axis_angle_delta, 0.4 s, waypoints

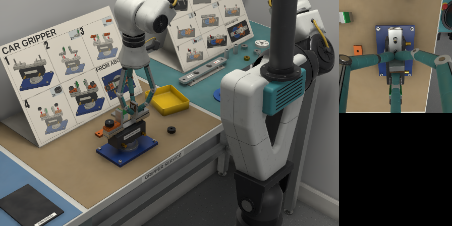R 406 62 120, 0 0 -100, -87 49 0, 6, tips 0 -9 199, 7 1 198, -10 6 200. Camera -554 968 976, 56 -62 -55, -73 -69 2

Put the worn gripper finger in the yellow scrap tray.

position: -0.1 0.1 2.3; rotation: 0.85 -0.34 0.39 0.1; gripper: 0.0; thumb: 0.0 0.7 -0.2; index: -0.4 0.4 -0.1; middle: 1.1 -1.0 -0.5
